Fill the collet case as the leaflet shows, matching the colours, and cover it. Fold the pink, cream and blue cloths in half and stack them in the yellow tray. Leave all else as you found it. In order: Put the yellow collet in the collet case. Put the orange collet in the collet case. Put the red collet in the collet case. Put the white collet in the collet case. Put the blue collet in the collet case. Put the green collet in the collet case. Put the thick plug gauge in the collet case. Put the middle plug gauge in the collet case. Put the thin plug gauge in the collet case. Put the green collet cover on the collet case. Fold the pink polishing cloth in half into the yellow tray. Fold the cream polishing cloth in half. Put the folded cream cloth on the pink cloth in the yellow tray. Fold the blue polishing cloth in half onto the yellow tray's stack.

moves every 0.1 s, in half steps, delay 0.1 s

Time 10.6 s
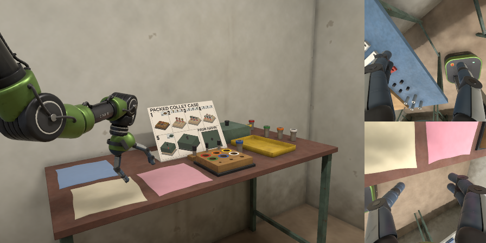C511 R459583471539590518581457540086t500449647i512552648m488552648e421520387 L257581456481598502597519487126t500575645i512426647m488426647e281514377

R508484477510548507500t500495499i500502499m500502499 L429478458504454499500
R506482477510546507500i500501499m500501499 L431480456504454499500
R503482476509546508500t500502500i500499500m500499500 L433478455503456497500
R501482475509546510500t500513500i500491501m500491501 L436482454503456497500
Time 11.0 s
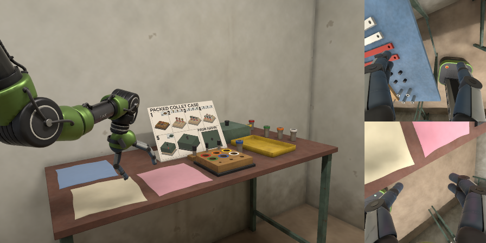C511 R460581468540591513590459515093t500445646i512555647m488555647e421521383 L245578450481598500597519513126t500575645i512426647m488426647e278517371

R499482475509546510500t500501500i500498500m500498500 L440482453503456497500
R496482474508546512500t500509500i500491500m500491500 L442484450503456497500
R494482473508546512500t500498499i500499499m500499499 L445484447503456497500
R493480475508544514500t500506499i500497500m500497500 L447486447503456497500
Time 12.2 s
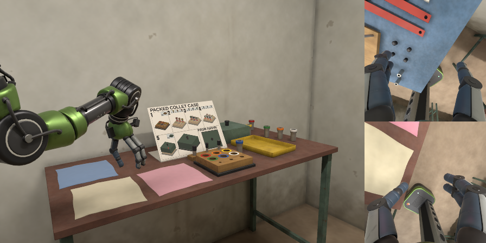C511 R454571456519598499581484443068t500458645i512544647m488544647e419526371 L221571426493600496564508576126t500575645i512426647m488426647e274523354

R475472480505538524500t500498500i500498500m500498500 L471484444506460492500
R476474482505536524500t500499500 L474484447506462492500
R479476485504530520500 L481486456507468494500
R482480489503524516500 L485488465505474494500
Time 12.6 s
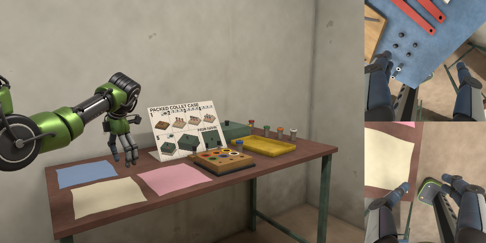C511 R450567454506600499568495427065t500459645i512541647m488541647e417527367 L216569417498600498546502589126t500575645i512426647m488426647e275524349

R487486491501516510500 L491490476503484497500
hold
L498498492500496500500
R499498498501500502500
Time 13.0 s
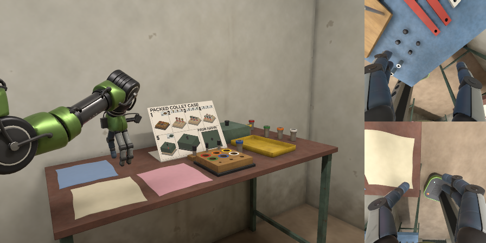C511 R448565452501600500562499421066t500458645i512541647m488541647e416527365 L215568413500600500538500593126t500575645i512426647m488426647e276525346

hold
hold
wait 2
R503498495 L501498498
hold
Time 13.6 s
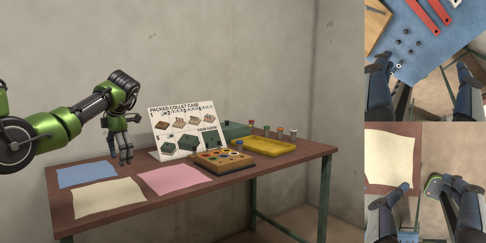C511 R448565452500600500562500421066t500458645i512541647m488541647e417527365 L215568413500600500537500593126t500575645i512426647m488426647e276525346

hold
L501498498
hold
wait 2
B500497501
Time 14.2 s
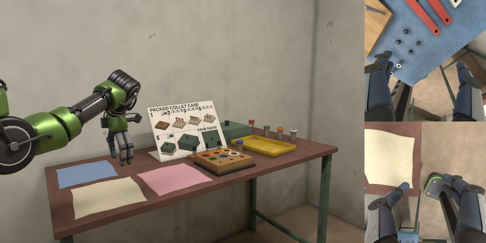C511 R448565452500600500562500421066t500458645i512541647m488541647e417527365 L215568413500600500537500593126t500575645i512426647m488426647e277525346

B501492502
B502487503
L506496498 B503482504
B503477505
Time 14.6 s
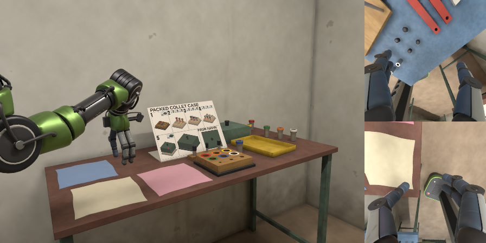C511 R450565454500600500562500422066t500458645i512541647m488541647e419527366 L217568413500600500537500593126t500575645i512426647m488426647e279525346

B504472507
B505468508
B505463509
B506458510
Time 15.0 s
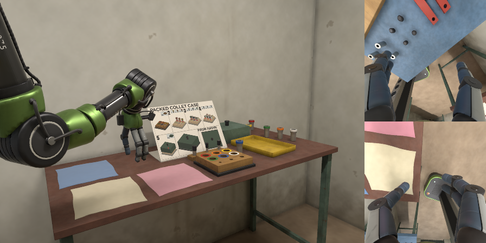C511 R460565460500600500564500423066t500458645i512541647m488541647e429527371 L228568414500600500535500594126t500575645i512426647m488426647e290525348

B506454511
B507451512
B508447513
B508444514
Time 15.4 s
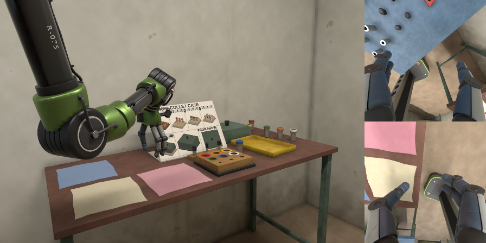C511 R474565470500600500567500425066t500458645i512541647m488541647e446527380 L244568416500600500531500595126t500575645i512426647m488426647e307525352

B508441514
B509438515
B510435516
B510433516
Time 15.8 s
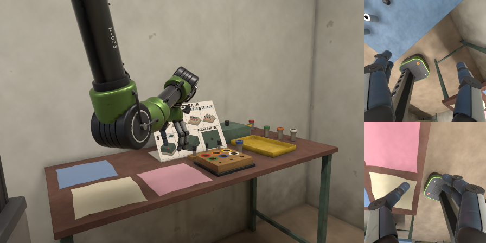C511 R492565483500600500570500428066t500458645i512541647m488541647e468527392 L264568420500600500527500596126t500575645i512426647m488426647e330525358

B510431516
B510430517
B511429518
B511428517
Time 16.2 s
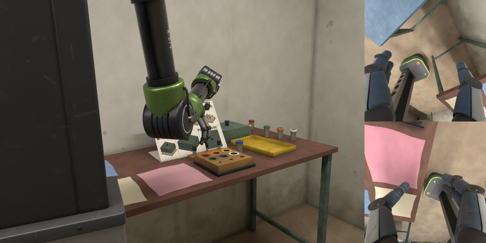C511 R513565500500600500573500432066t500458645i512541647m488541647e492527407 L288568425500600500522500597126t500575645i512426647m488426647e357525367

B511428517
B510429517
B511429518
B511429517
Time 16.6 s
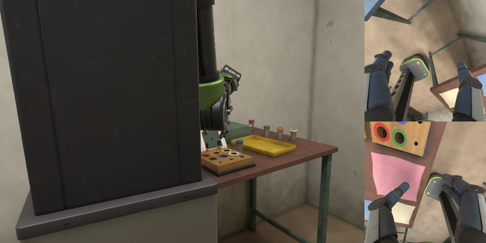C511 R533565518500600500577500436066t500458645i512541647m488541647e517527424 L313568432500600500517500598126t500575645i512426647m488426647e384525377

B510431517
B510433516
B510434516
B509436516
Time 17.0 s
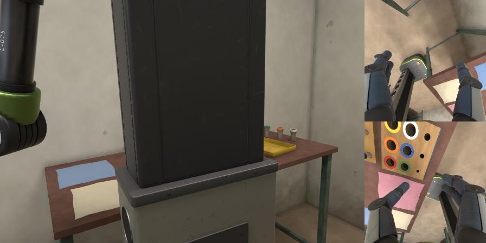C511 R551565536500600500580500440066t500458645i512541647m488541647e540527442 L335567439500600500512500599126t500575645i512426647m488426647e409525388

B508439515
B508442514
B508445513
B508449512
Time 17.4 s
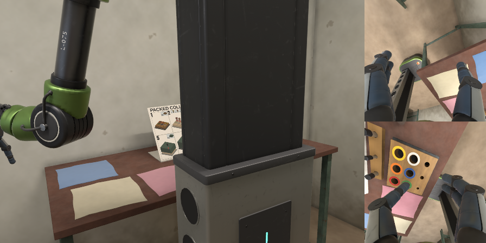C511 R566565553500600500582500443066t500458645i512541647m488541647e560527459 L355567446500600500508500600126t500575645i512426647m488426647e432525399

B507452512
B506456511
B506461510
B505465508
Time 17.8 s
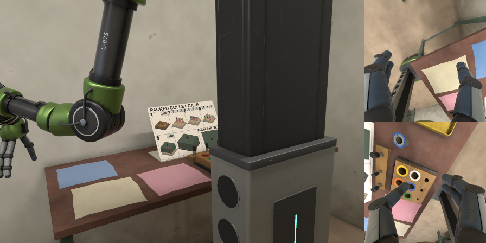C511 R577565567500600500584500446066t500458645i512541647m488541647e575527473 L370567453500600500505500600126t500575645i512426647m488426647e449525408

B504470507
B503475506
B503480505
B502484504
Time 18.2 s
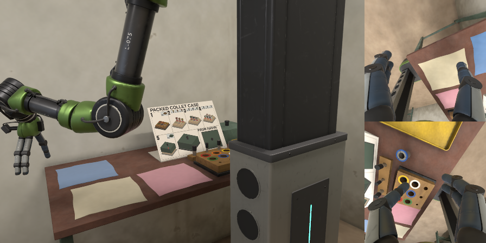C511 R584565575500600500585500448066t500458645i512541647m488541647e584527482 L379567457500600500502500600126t500575645i512426647m488426647e460525415

B502489503
B501494501
B500497501
B501494503
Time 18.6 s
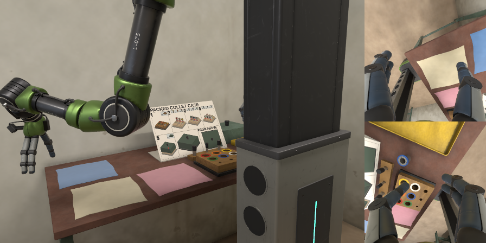C511 R586565578500600500586500449066t500458645i512541647m488541647e587527485 L382567459500600500502500600126t500575645i512426647m488426647e464525417

B502486506
B503479509
B503472512
B504465514
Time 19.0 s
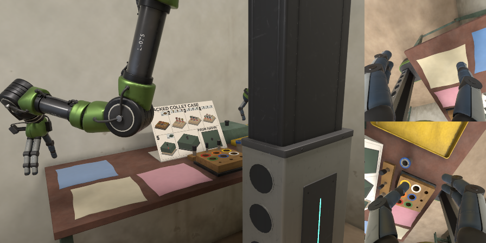C511 R587565582500600500587500450066t500458645i512541647m488541647e590527489 L385568458500600500500500600126t500575645i512426647m488426647e468525419

B505459517
B506454520
B507449522
B508444524
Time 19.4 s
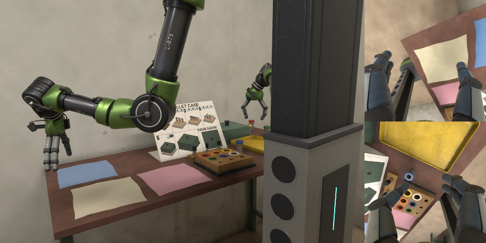C511 R593565596500600500589500455066t500458645i512541647m488541647e600527502 L399568462500600500494500600126t500575645i512426647m488426647e481525426

B508441526
B509437527
B509434528
B509432529
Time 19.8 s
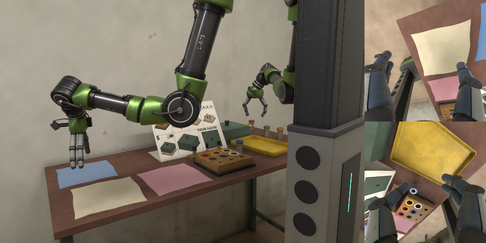C511 R599565616500600500593500462066t500458645i512541647m488541647e614527522 L416568467500600500487500599126t500575645i512426647m488426647e501525437

B510432529
B510431529
B510432529
B509433529
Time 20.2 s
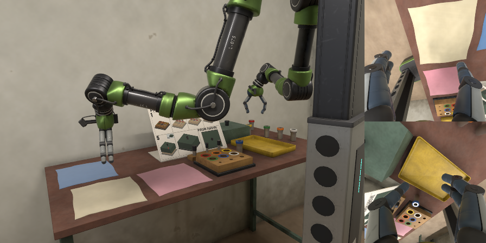C511 R605565639500600500596500470066t500458645i512541647m488541647e627527547 L436568474500600500478500598126t500575645i512426647m488426647e522525452

B509434528
B509436527
B509440526
B508444524
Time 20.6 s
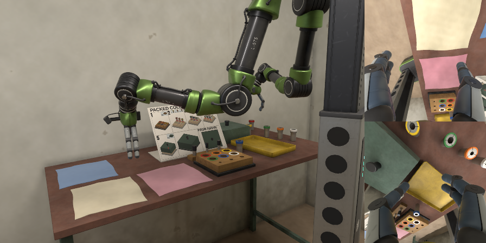C511 R609565662500600500598500479066t500458645i512541647m488541647e638527572 L454567483500600500470500595126t500575645i512426647m488426647e542525468

B507448522
B506453520
B505459518
B504465515
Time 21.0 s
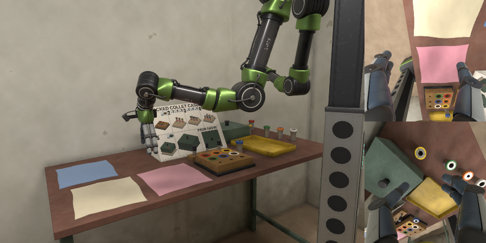C511 R610565679500600500599500485066t500458645i512541647m488541647e646527592 L467567491500600499464500593126t500575645i512426647m488426647e556525482

B504472513
B503478510
B502485506
B501492503
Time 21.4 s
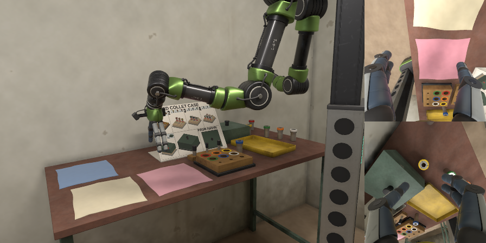C511 R610565688500600500599500488066t500458645i512541647m488541647e649527603 L473567495500600500460500592126t500575645i512426647m488426647e564525491

hold
hold
hold
hold
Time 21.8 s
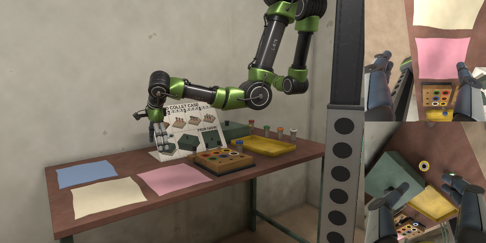C511 R610565689500600500599500489066t500458645i512541647m488541647e650527605 L474568495500600500460500592126t500575645i512426647m488426647e565525492

hold
hold
R503516503500496500500
R501532504500492500500
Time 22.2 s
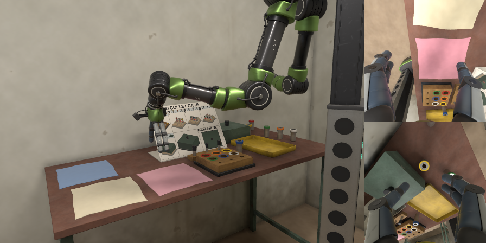C511 R610565689500600500599500489066t500458645i512541647m488541647e650527605 L474568496500600500460500592126t500575645i512426647m488426647e565525492

R499556504500486500500
R498572507500482500500
R497584509500480500500
R497586511501480502500
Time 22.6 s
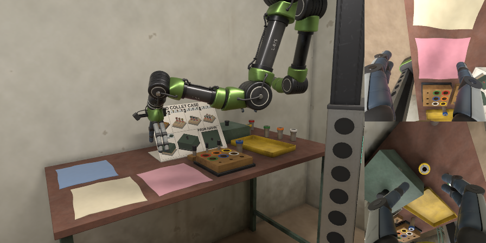C511 R610574690500600500600500496066t500458645i512541647m488541647e649527606 L474568495500600500460500592126t500575645i512426647m488426647e565525492

R498574509501484502500
R502554506501488502500
R501530504502492499500
hold
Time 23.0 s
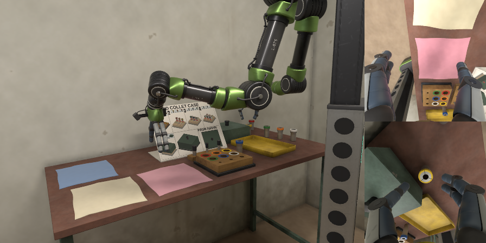C511 R609586692500600499600500505066t500458645i512541647m488541647e649526609 L474568496500600500460500592126t500575645i512426647m488426647e565525492

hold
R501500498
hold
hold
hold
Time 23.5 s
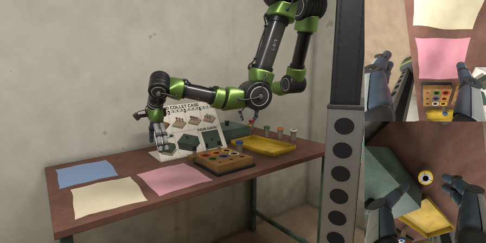C511 R609587692500600500600500507066t500458645i512541647m488541647e649526609 L474568495500600500460500592126t500575645i512426647m488426647e565525492

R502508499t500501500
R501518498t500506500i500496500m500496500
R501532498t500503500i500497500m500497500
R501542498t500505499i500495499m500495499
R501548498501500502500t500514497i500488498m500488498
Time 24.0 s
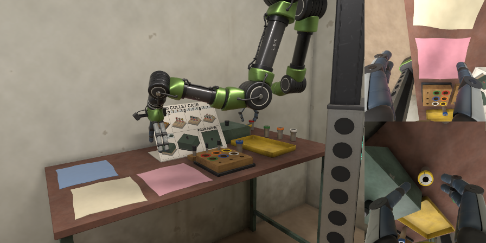C511 R609589691500600500600500507060t500462645i512539647m488539647e649526609 L474568495500600500460500592126t500575645i512426647m488426647e565525492

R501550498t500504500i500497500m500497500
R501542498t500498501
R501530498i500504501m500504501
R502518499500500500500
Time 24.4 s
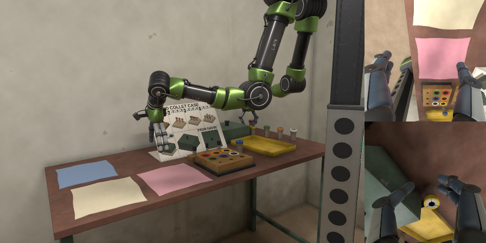C511 R609597691500600500600500507048t500468645i512533646m488533646e648526610 L474568495500600500460500592126t500575645i512426647m488426647e565525492

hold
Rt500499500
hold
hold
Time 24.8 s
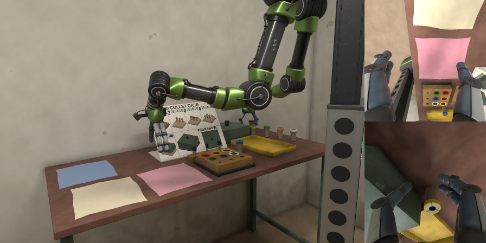C511 R609600691500600500600500507055t500464645i512535647m488535647e648526611 L474568495500600500460500592126t500575645i512426647m488426647e565525492

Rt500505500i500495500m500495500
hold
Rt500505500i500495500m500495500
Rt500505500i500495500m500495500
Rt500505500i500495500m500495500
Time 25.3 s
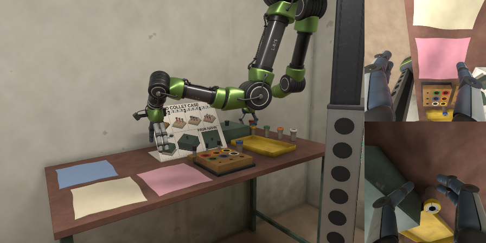C511 R609600691500600500600500507045t500469645i512531647m488531647e648526611 L474568495500600500460500592126t500575645i512426647m488426647e565525492

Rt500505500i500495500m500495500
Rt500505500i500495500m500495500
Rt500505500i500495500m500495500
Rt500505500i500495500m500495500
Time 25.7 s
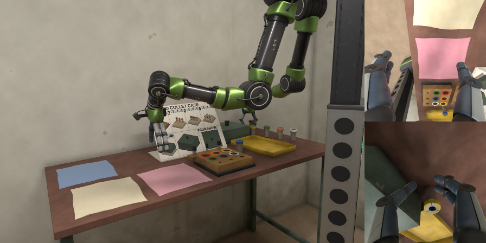C511 R609600691500600500600500507033t500475645i512525647m488525647e648526611 L474568495500600500460500592126t500575645i512426647m488426647e565525492

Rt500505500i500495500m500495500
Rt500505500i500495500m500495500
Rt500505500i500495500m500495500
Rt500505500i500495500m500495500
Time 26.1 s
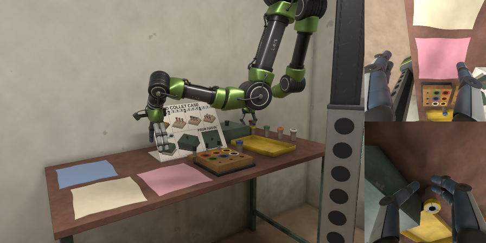C511 R609600691500600500600500507022t500481645i512519647m488519647e648526611 L474568495500600500460500592126t500575645i512426647m488426647e565525492

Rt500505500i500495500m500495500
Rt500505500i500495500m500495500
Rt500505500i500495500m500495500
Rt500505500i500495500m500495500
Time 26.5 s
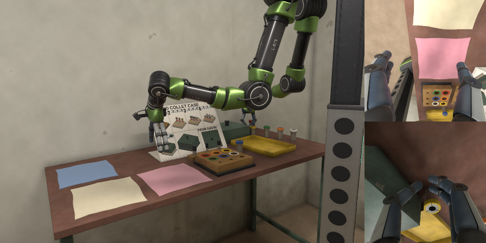C511 R609600691500600500600500507010t500486645i512514647m488514647e648526611 L474568495500600500460500592126t500575645i512426647m488426647e565525492

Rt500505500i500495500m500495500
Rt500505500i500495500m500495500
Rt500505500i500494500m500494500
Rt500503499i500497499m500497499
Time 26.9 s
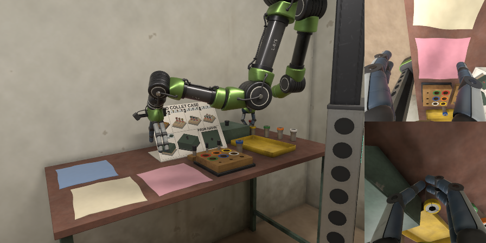C511 R609600691500600500600500507000t500492645i512508647m488508647e648526611 L474568495500600500460500592126t500575645i512426647m488426647e565525492

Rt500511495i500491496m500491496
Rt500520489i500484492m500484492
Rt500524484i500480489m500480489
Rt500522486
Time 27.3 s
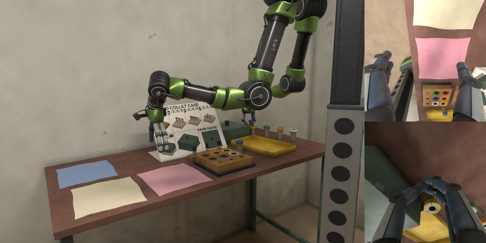C511 R609600691500600500600500507000t500498643i512503645m488503645e648526611 L474568495500600500460500592126t500575645i512426647m488426647e565525492

Rt500520487
R501496498i500484491m500484491
R501488498500502500500t500511493i500490494m500490494
R501474498500504500500t500499500i500500499m500500499
R501458498500508500500t500482504i500515502m500515502
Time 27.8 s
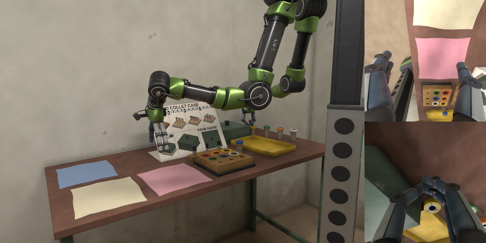C511 R609599691500600500600500506000t500500642i512502645m488502645e648526611 L474568495500600500460500592126t500575645i512426647m488426647e565525492

R503448495500514500500t500489503i500508502m500508502
R505450488500526500500t500483503i500514502m500514502
R505458480500536500500t500494501i500505501m500505501
R507472473500542500500t500489500i500511500m500511500
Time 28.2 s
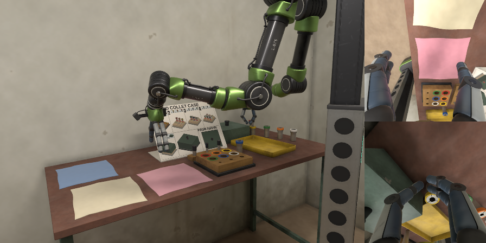C511 R609592691500600500600500499008t500487645i512512646m488512646e649527608 L474568495500600500460500592126t500575645i512426647m488426647e565525492

R508482471500546500500t500497500i500504500m500504500
R508490471501548502500t500490500i500511500m500511500
R508494471500548500500t500497500i500504500m500504500
R508496471500548500500t500490500i500510500m500510500
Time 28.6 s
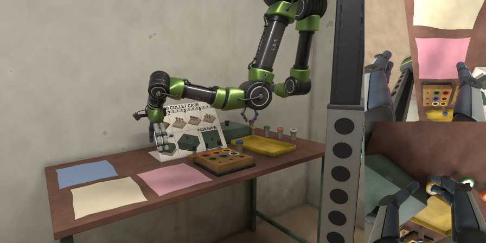C511 R610588686500600500597500475025t500478645i512521647m488521647e651528599 L474568495500600500460500592126t500575645i512426647m488426647e565525492

R510496470500548500500t500497500i500503500m500503500
R509500468502548499500t500491500i500508500m500508500
R510508470502546499500t500497500i500503500m500503500
R507524475502538499500t500494500i500506500m500506500
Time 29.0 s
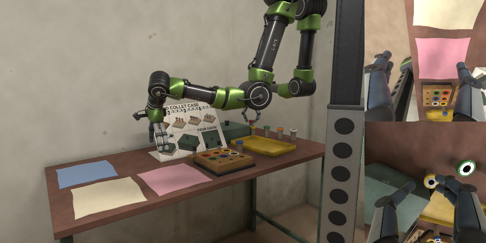C511 R611588682500600500586500450040t500471646i512528647m488528647e653529591 L474568495500600500460500592126t500575645i512426647m488426647e565525492

R507542481500528500500
R503552489500516500500
R503552495
R502544499
